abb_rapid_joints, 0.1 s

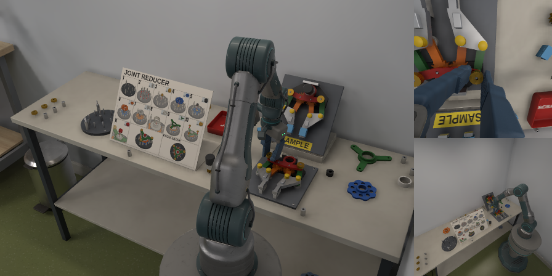R joints -20 25 114 6 39 22, 487 185 911, 0 7 -100, 11 99 7, 25. Torso joints 143. Base. Camera -572 -524 1911, 59 56 -59, 66 -75 -5
MoveAbsJ [-20.2,25.3,114.1,5.7,39.0,22.3], vmax, fine, tool0;
g_MoveTo 25.1;
Set_torso [143.4];
Set_base [0.0,0.0,0.0];

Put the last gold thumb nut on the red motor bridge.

MoveAbsJ [-20.7,25.0,114.6,3.3,36.8,53.2], vmax, fine, tool0;
g_MoveTo 0.3;
Set_base [0.0,0.1,0.0];
